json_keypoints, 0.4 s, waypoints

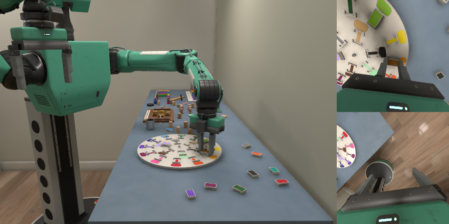R 451 -363 309, 0 0 -100, 0 -100 0, 110. L 694 44 34, 0 0 -100, 100 -8 0, 30. Base. Camera 1021 -722 387, -51 82 -25, 85 53 -1
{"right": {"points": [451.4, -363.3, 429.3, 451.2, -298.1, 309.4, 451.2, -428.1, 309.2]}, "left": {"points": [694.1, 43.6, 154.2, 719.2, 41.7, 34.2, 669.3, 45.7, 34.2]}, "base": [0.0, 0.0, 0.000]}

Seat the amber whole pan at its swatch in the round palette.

{"right": {"points": [451.2, -363.0, 429.5, 451.1, -297.9, 309.5, 451.1, -427.9, 309.4]}, "left": {"points": [694.2, 43.0, 150.2, 724.8, 40.6, 30.2, 663.9, 45.5, 30.2]}, "base": [-0.1, 0.1, 0.000]}
